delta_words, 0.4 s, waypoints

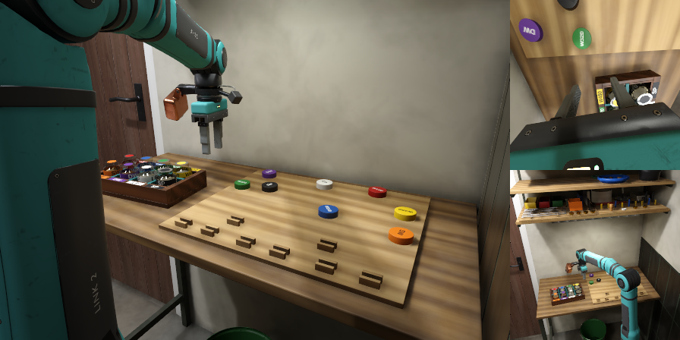R -118 213 848, -1 100 0, -37 0 -93, 55. Camera 331, -1 31 95, 100 2 0

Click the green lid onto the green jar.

R right 75 down 44 near 18 tipright 1
